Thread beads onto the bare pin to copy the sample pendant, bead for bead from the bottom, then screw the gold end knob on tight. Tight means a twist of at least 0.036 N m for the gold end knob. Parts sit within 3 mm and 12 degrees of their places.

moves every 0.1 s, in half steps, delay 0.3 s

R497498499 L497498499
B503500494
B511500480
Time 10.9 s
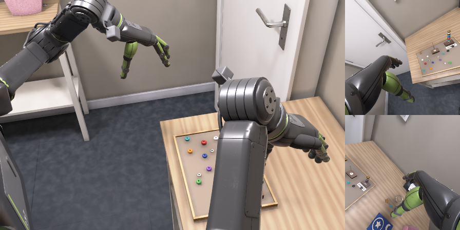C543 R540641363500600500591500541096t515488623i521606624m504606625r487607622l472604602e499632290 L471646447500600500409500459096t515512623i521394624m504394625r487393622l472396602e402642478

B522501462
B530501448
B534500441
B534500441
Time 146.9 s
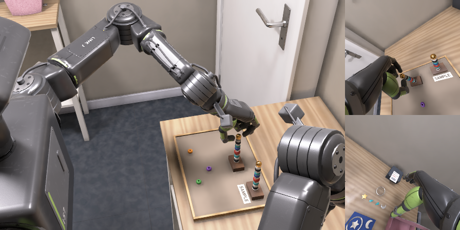C543 R559641331500600500599500517096t515488623i521606624m504606625r487607622l472604602e500632271 L530688422500600499411500454011t518472606i518434607m507457574r490460566l479461559e459627473

L494498496501390502500e559476415
L494500496500390504500e548456412
L496496497501390502500e538452410
L496498497501392502500e529470419
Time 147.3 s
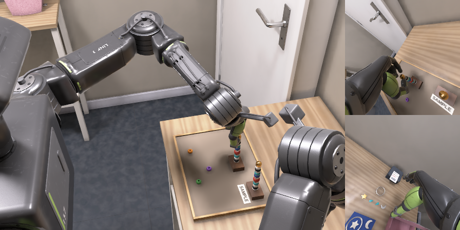C543 R559641331500600500599500517096t515488623i521606624m504606625r487607622l472604602e500632271 L530689422501600499472500404011t518472606i518434607m507457574r490460566l479461559e473626459

L496494497500426500500e519486448
Le507496479
hold
hold
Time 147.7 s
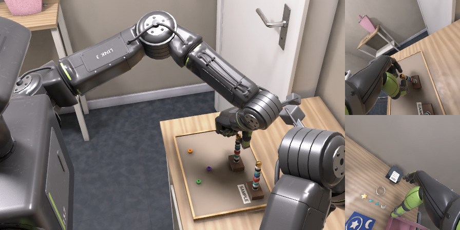C543 R559641330500600500599500517096t515488623i521606624m504606625r487607622l472604602e500632271 L529688422500600501548500412011t518472606i518434607m507457574r490460566l479461559e481618441

Lt500497500i500503500
Lt500496500i500505500
hold
Lt500497500i501505500
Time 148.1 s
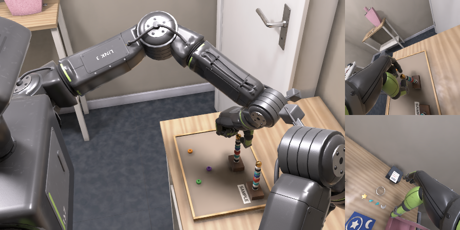C543 R559641331500600500599500517096t515488623i521606624m504606625r487607622l472604602e500632271 L529688422500600500552500415011t518472606i518434607m507457574r490460566l479461559e482617439

Li501505500
Lt500498500
Lt500502500i500500499
Lt500498498i500502498m500500499r500500499l500500499
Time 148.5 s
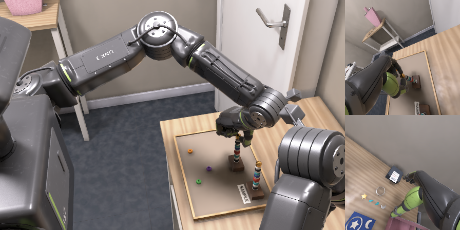C543 R559641331500600500599500517096t515488623i521606624m504606625r487607622l472604602e500632271 L529688422500600500552500415004t518468606i518440608m507457574r490460566l479461559e482617439

Lt501495497i501504497m500500497r500500497l500500497
Li501505497
L498498501500502500500t501494498i501506498m500500497r500500497
L499498503500536500500i501507498m500500497r500500497l501499498
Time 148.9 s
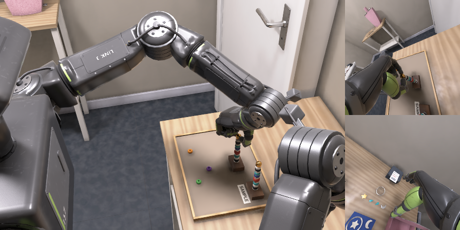C543 R559641331500600500599500517096t515488623i521606624m504606625r487607622l472604602e500632271 L529688422500600500552500415003t518468606i518441607m507457573r490460565l479461559e482617439

L499498503499580498500m500500497l501499498
L499498503499606498500t500494498m500500497r500500497l501499498e468464545
L497498504500612500500m500500497r500500497l500500498e461466553
L499498503500612500500e457476562
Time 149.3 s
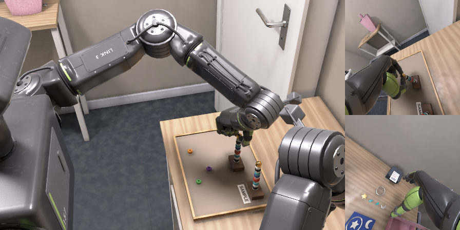C543 R559641331500600500599500517096t515488623i521606624m504606625r487607622l472604602e500632271 L530688422500600500535500406001t518466605i519442607m507457569r490460562l479460556e481616440

L501500502500612500500m500500497r500499497l500500498e448486570
L500500500500612500500
L498500501500610500500e434528588
L498498501500610500500m500499498r499499499l500499499e431536586
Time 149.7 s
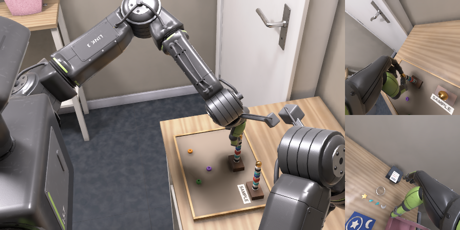C543 R558640331500600500599500517096t515488623i521606624m504606625r487607622l472604602e500632271 L530688422500600499454500411001t518466606i519442608m507457566r490460559l479460553e473609451

L499498503499608498500e436528569
L501500502499594498500e448518548
L501500502498578501500m500499500r500499499l500499499e465514528
L500500500498570501500e478514518
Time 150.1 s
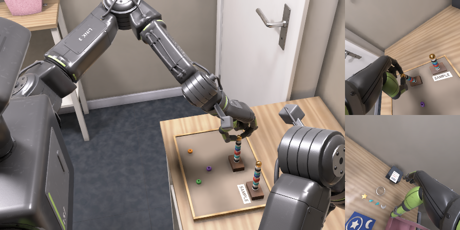C543 R559641331500600500599500517096t515488623i521606624m504606625r487607622l472604602e500632271 L530688422499600500403499474001t518466606i519442608m507456563r490458557l479459552e460613468

L500498500500566500500
L500500500500564500500e495536516
L500498500499564498500e500560518
L500498500499566498500e506572513
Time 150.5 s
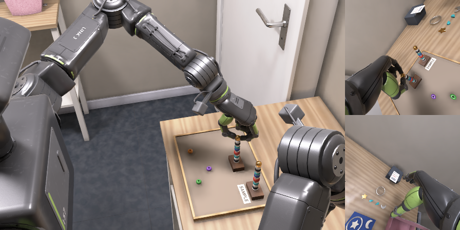C543 R559641331500600500599500517096t515488623i521606624m504606625r487607622l472604602e500632271 L530689422499600500405499532002t518466606i519443607m507455563r490458556l478458551e451616476

L500500500500574500500e518578500
L498498496500582500500e533578486
L496500497500586500500e545560473
L496500497500584500500e553530463
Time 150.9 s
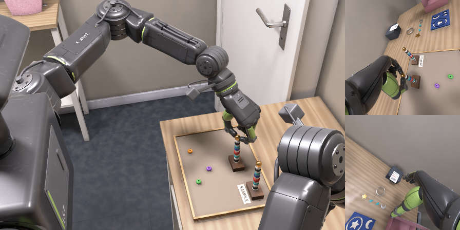C543 R559641331500600500599500517096t515488623i521606624m504606625r487607622l472604602e500632271 L530688422500600500431500572002t518466606i519442608m507455563r490458556l478458551e451626479

L496500497500570500500
L498498496500538500500
hold
Lt501497499i500504498r500499500
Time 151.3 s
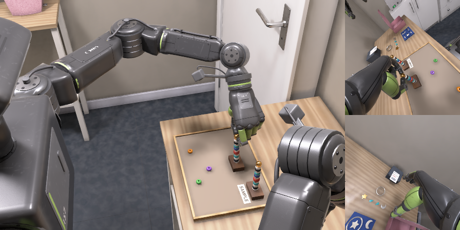C543 R559641331500600500599500517096t515488623i521606624m504606625r487607622l472604602e500632271 L530689422499600500485500599001t518466606i519443607m507455563r490458556l478458551e459638474

Lt501499500i500502499
Lt500499500
L498500501t500499500i501500500r500501500
Lt500501500i501499500
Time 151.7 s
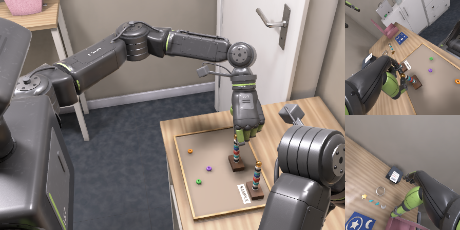C543 R558641331500600500599500517096t515488623i521606624m504606625r487607622l472604602e500632271 L530689422499600500495500600001t518466606i519443607m507455563r490457556l478458551e462639471

Lt500504500i500497500
L498498501502482499500t500507501i499493500m500501502r500500501l500501501
L498498501502442499500t499508501i498492500m500501505r500501502
L499496503499412498500t500503500i499494500m500502507r500502506l501502505
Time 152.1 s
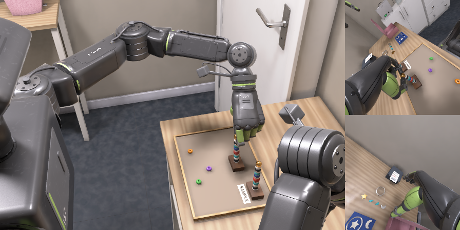C543 R559641331500600500599500517096t515488623i521606624m504606625r487607622l472604602e500632271 L530689422499600500495500600004t518467606i519441608m507455563r490458556l478458551e463639471

L496496502499410498500i499498500m500501507r500501505l500501504e448468535
L496496500499418498500m500500506l501502504e462460523
L497496499499424498500t500499500r500500502l501502503e475466512
L499496498497426499500r500500502l501501503
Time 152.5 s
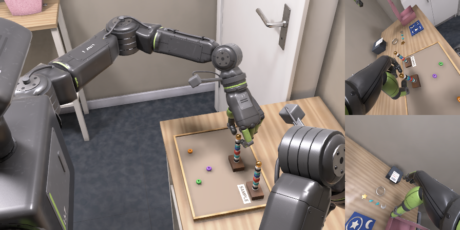C543 R559641331500600500599500517096t515488623i521606624m504606625r487607622l472604602e500632271 L530689422499600500452499588013t517474607i518433608m507457569r490459560l479460554e455638477

L497500499498426501500m500500501
L499496498500424500500r500500502e510472493
L497498499500422500500r500500502l500500501e523476484
L499496498500420500500l500500501
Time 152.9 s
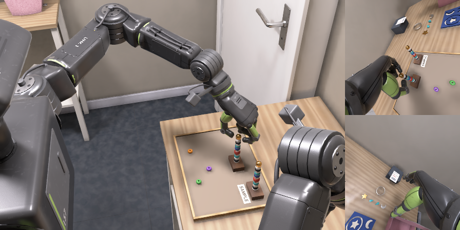C543 R559641331500600500599500517096t515488623i521606624m504606625r487607622l472604602e500633271 L530689422500600499412500548012t518472606i517434608m507456573r490459563l479462558e449630480

L498498501500410500500r500500502
L498496501500398500500
L497498499500390500500e574488437
L496498497501390502500e577488426
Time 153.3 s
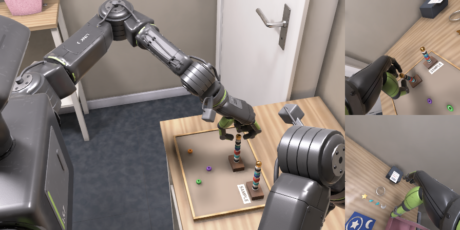C543 R559641331500600500599500517096t515488623i521606624m504606625r487607622l472604602e500632271 L530689422500600499400500492012t518472606i517434608m507457574r490459565l479461559e453626477

L496496497503390501500e573498422
L495498498501390502500e565508423
L495500498499390503500e556490419
L495500498499390503500e548462412
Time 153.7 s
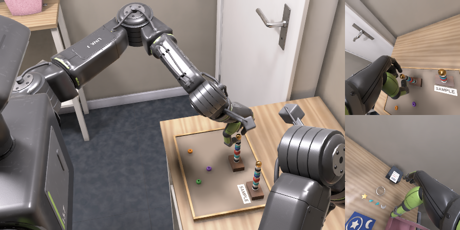C543 R559640331500600500599500517096t515488623i521606624m504606625r487607622l472604602e500632271 L530688422501600499436500423012t518472606i517434608m507457574r490460566l479461559e466624466

L496498497501390502500e539460412
L498494496501394502500e531476422
L498496496500428500500e520494450
L498496501500472500500
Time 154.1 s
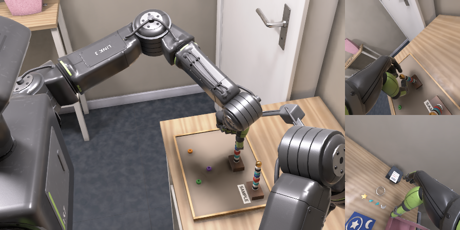C543 R559641331500600500599500517096t515488623i521606624m504606625r487607622l472604602e500632271 L529689422501600500513499401012t518472606i517434608m507457574r490460566l479461559e478621449

hold
L496498502
L497500499500500500500t500497500i500503500
Lt500495500i501505500
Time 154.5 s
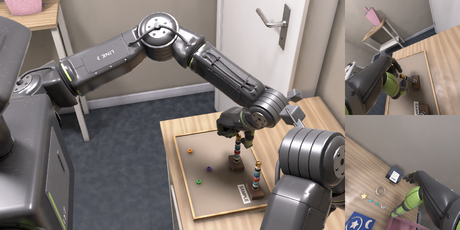C543 R559641330500600500599500517096t515488623i521606624m504606625r487607622l472604602e500632271 L530689422500600500553500415012t518472606i517434608m507457574r490460566l479461559e482618439

L498498501
Li501505500
Li500505500
Lt500499500i500505500
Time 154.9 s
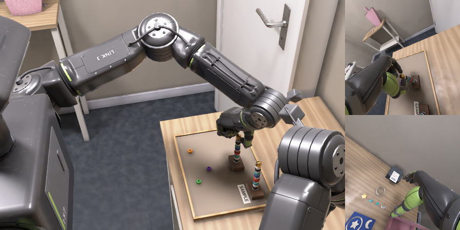C543 R559641331500600500599500517096t515488623i521606624m504606625r487607622l472604602e500632271 L530689422500600500553500415007t518469607i518437608m507457574r490460566l479461559e482618439

L498498501500504500500t500500499i500501500
L498498501499538498500i500501499r500500499
L497498504499580498500t501496497i501504497m500500497r500500497l500499498
L497498504500606500500t500494497i501506496l501500497e468466545
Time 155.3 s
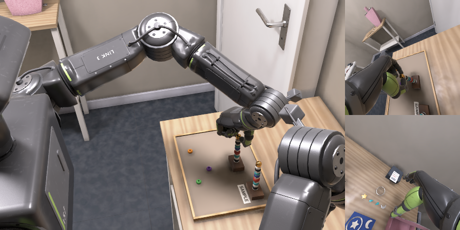C543 R559641331500600500599500517096t515488623i521606624m504606625r487607622l472604602e500632271 L530689422500600500552500415003t518468607i518442608m507457574r490460566l479461559e482618439

L499498503500612500500i501505497m500500497r500500497e462468550
L499496503500612500500t500494498i501506498m500500497r500500497l501500497e454476561
L499496503500610500500m500500497e448486570
L498496501500610500500i501507498m500500497r500500497l500500498e442494576
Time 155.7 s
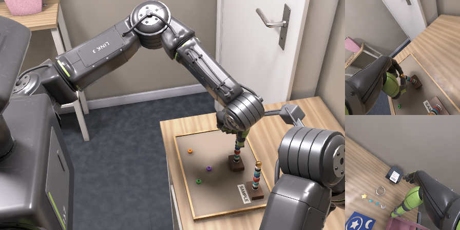C543 R559641331500600500599500517096t515488623i521606624m504606625r487607622l472604602e500632271 L530689422500600500494500400002t518466605i518442607m507457571r490459564l479461557e478613445

L500498500499612498500m500500497r500500497l500500498e435514581
L500500500499610498500e431536586
L498498501499608498500m500500497r499499497l500499498e435536572
L498498501500596500500
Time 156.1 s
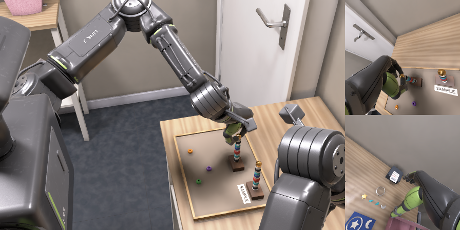C543 R559641331500600500599500517096t515488623i521606624m504606625r487607622l472604602e500632271 L530689422500600500422500437001t518466606i518443608m507457568r491460561l479461554e467610459

L500498500498578501500
L500500500498568501500t500494497m500499498r500499498l500499499
L500498500498566501500
L500498500499566498500e493534512
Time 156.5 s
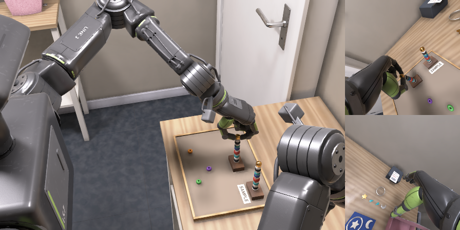C543 R558640331500600500599500517096t515488623i521606624m504606625r487607622l472604602e500632271 L530689422500600501400500507001t518466606i518443608m507456565r490459558l479460552e454615474

L500498500499564498500m500499499r500498499l500499499e500556513
L500498500500564500500e509570509
L500498500500574500500e520576499
L499498498500584500500e533578486
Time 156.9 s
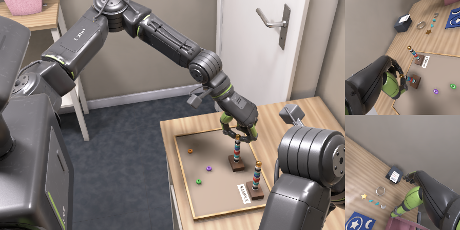C543 R559641331500600500599500517096t515488623i521606624m504606625r487607622l472604602e500632271 L530689422500600500415500553002t517466606i518443608m507455563r490458556l479459551e450619478

L496498497500586500500e545558473
L496498497500584500500
L498496496499570498500
L498496496499538498500
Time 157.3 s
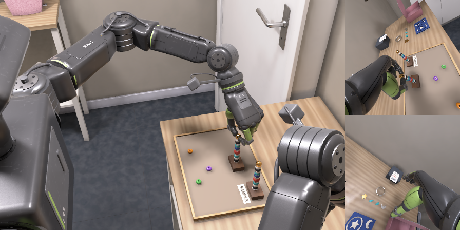C543 R559641331500600500599500517096t515488623i521606624m504606625r487607622l472604602e500632271 L530689422499600500457500590002t517466606i518443608m507455562r490457556l478458550e454635478

L497498499
hold
hold
hold
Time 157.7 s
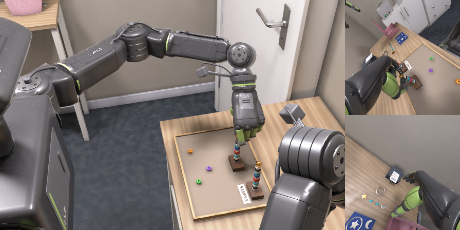C543 R559641331500600500599500517096t515488623i521606624m504606625r487607622l472604602e500632271 L530689422500600499495501600002t517466606i518443608m507455562r490457556l478458550e462640471

Lt501496498i501504498
Lt500499500i500501500
L497498499502498499500t500502500i500498500
L497498499502492499500t500504501i500496500
L498498501500456500500t500507499i499492499m500501502r500501501l500501501
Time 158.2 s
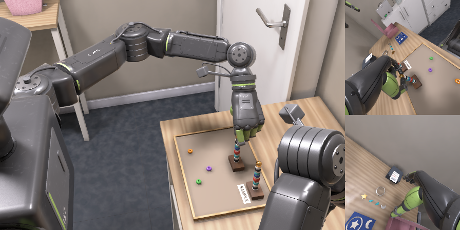C543 R559641331500600500599500517096t515488623i521606624m504606625r487607622l472604602e500632271 L530689422500600499495501600002t518466606i518443608m507455562r490457556l478458550e462640471

L498498501500418500500t500507500i499492500m500501506r500501502l500501503e449482541
L496496502500408500500t500503500i499495500r500502506l501502506e447466537
L496494502499416498500m500500506r500501504l500500504e460466527
L498498501499422498500t500498500m499500506r500502506l500501502e470470517
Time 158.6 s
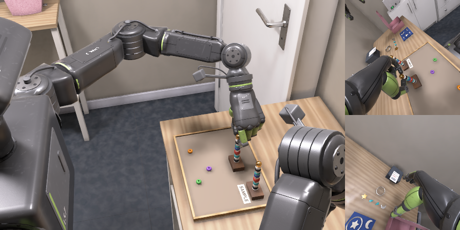C543 R559641331500600500599500517096t515488623i521606624m504606625r487607622l472604602e500632271 L530689422500600500473499596010t517471606i518437608m507455563r490457556l478459551e460639473

L499496498497424499500r500501505l500500502e480470510
L497500499498426501500m500501504e494472501
L497496499500426500500m500500502l500500503e505472493
L497498499500424500500m500500501r500500501l500500502e516482488
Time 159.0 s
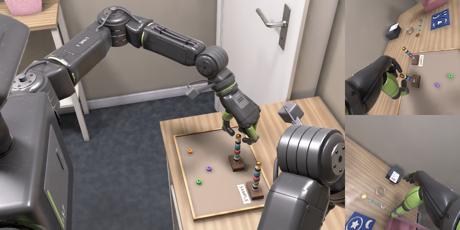C543 R558641331500600500599500517096t515488623i521606624m504606625r487607622l472604602e500631270 L530689422500600500422500563013t517473607i517433608m506456571r490459562l478460555e450632480

L497496499500420500500e529490481
L499496498500412500500l501501501e543490470
L499498498500402500500e560490455
L497500499500394500500e570492443
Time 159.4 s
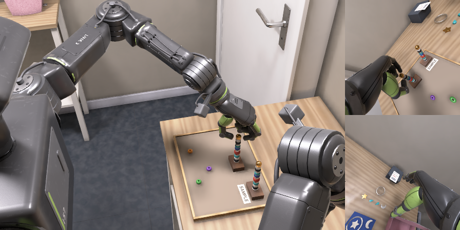C543 R558641331500600500599500517096t515488623i521606624m504606625r487607622l472604602e500632271 L530689422500600499401500512012t517472606i517433608m506456574r490460566l478460558e450627479

L497496499502390499500e575492431
L495500498501388502500e574500423
L495498498501388502500e568506422
L494498496501390502500e559486417
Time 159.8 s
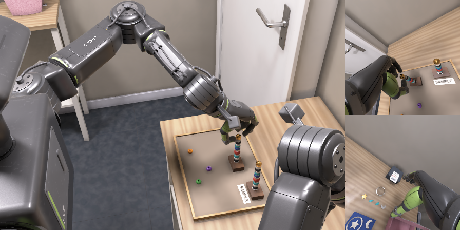C543 R559640331500600500599500517096t515488623i521606624m504606625r487607622l472604602e500632271 L530689422501600499418500443012t517472606i517433608m506456574r490460566l479461559e461625471

L494500496499392503500e550460411
L496498497499390503500e541458411
L496494497501390502500e533476419
L496494497501416502500e524496444
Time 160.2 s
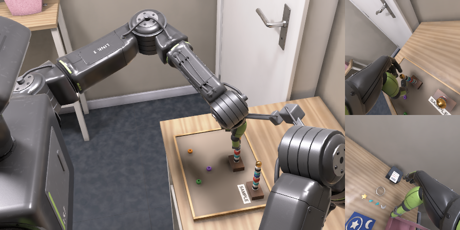C543 R559641331500600500599500517096t515488623i521606624m504606625r487607622l472604602e500632271 L530689422501600500486500401012t517472606i517433608m506456574r490460566l479461559e475624455

L497498499500460500500
hold
L496498502498500501500
L498498501498500501500
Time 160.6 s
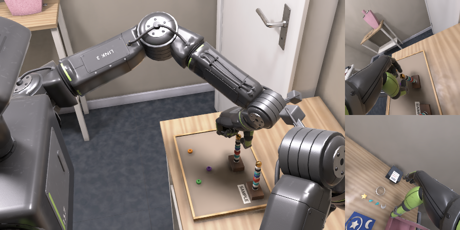C543 R559641330500600500599500517096t515488623i521606624m504606625r487607622l472604602e500632271 L530688422500600501552500414012t517472606i517433608m506456574r490460566l479461559e482618440

hold
hold
hold
Lt500495500i501505500
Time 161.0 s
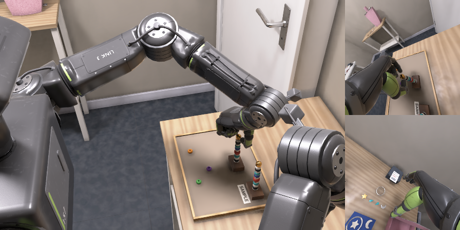C543 R558641331500600500599500517096t515488623i521606624m504606625r487607622l472604602e500632271 L529689422500600500553500415012t517472606i517433608m506456574r490460566l479461559e482618439

hold
Li500505500
Li500505500
Li500505500
Lt500499500i501505500
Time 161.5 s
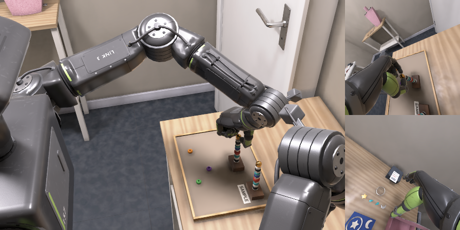C543 R559641331500600500599500517096t515488623i521606624m504606625r487607622l472604602e500632271 L530689422500600500553500415006t517468606i518437608m506456574r490460566l479461559e482618439

Lt500501499i500501499
Lt501498498i501503498m500500499r500500499l500499499
Lt501495497i501505496m500500497r500500497l500500497
Li501504497l501500497
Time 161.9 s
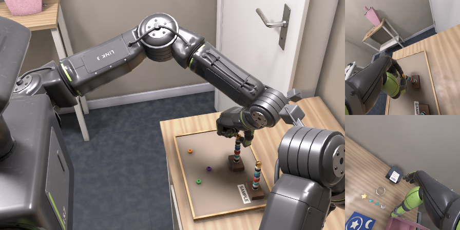C543 R559641331500600500599500517096t515488623i521606624m504606625r487607622l472604602e500632271 L530689422500600500553500415003t517468607i518441609m506456574r490460566l479461559e482618439

L496498502500508500500t500497499i501504499m500500497r500500497l501500497
L496498502500546500500i500503500m500500497r500500497l501499498
L499496503499588498500m500500497l500500498
L499496503499608498500i500504498m500500497r500500497l500499498e468464547
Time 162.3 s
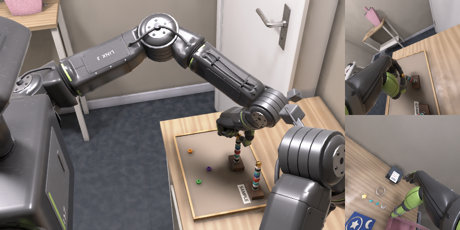C543 R559641331500600500599500517096t515488623i521606624m504606625r487607622l472604602e500632271 L530689422500600500552500415002t518466605i519442607m506456571r490460563l479461557e482618439

L499498503502612499500t500497499m500500497e459468553
L499498503502612499500t500496498i501505497m500500497r500499497l500499498e453478563
L499498503500612500500t500495498i501506497m500500497e444488572
L499498503500610500500l500499498e438496578
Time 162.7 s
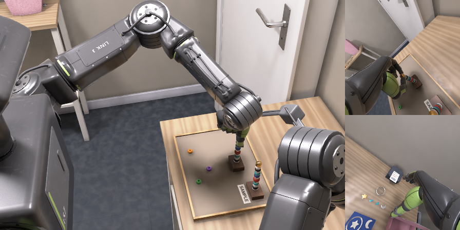C543 R558640331500600500599500517096t515488623i521606624m504606625r487607622l472604602e500632271 L530688422500600499490499400002t518466606i518442608m506456568r491460560l479460554e478613446

L498500501500610500500t500494497i501506497m500499498r499499498
L500498500498610501500t500493497i501507497e432536583
L501498502497606499500l500499499e436538569
L501498502499592498500r500499499
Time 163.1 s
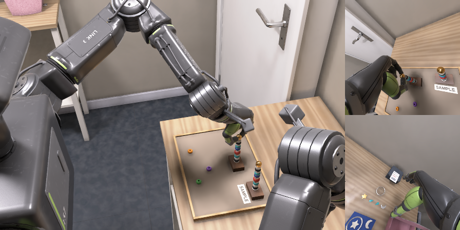C543 R559641331500600500599500517096t515488623i521606624m504606625r487607622l472604602e500632271 L530689422500600500420500440002t518466606i518443608m506456564r491459558l479459552e466610460

L500498500499576498500
L500498500498568501500
L500498500498566501500
L502498499499564498500e495536513
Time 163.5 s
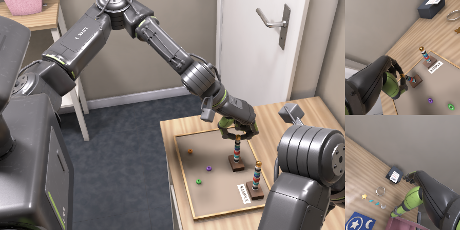C543 R558641331500600500599500517096t515488623i521606624m504606625r487607622l472604602e500632271 L530689422500600500401500510002t517466606i518443608m506455563r490458556l478458551e453616474

L500498500499564498500e502558513
L498498501500566500500e510570506
L499498498500576500500e522576496
L498496496500584500500e537576484
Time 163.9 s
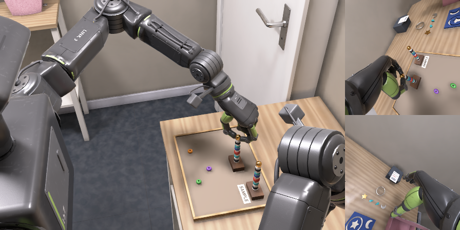C543 R559641331500600500599500517096t515488623i521606624m504606625r487607622l472604602e500632271 L530689422500600500417500555002t517466606i518443608m506455563r490458556l478458551e450621478

L498498496500586500500
L496498497500584500500
L497496495499564498500
L498496496499532498500
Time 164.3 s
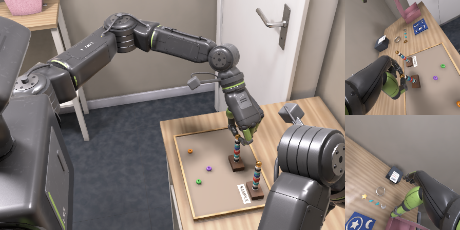C543 R559640331500600500599500517096t515488623i521606624m504606625r487607622l472604602e500632271 L530689422499600500459500591002t517466606i518443608m506455563r490458556l478458551e454636477

L497496499
hold
hold
hold
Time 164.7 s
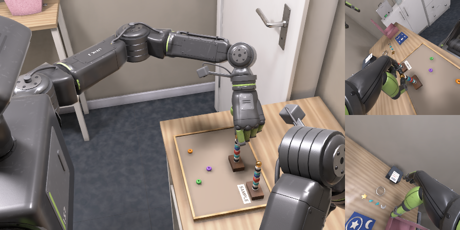C543 R559641331500600500599500517096t515488623i521606624m504606625r487607622l472604602e500632271 L530689422500600499496501600001t517466606i518443608m506455563r490458556l478458551e462640471

L499498498502498499500t501496498i501503498
L497498499t501500500i500501500
Lt500502500i500498500
L498496501500492500500t500505502i500496500
